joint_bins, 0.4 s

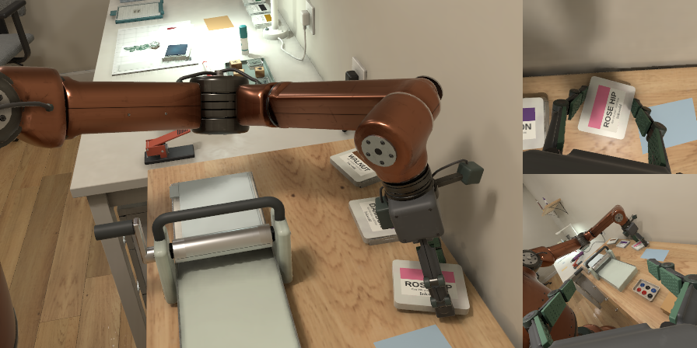R joints 57 33 -20 95 -69 78 -34, 512 48 299, -21 92 -34, 97 15 -19, 138. L joints 27 68 -2 85 -122 89 29, 614 558 27, 30 13 -94, 44 -90 1, 89. Torso joints 303. Camera 744 -18 627, -50 64 -58, 82 57 -7

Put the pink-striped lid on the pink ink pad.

128 128 128 128 128 128 128 255 128 128 128 128 128 128 128 189 128
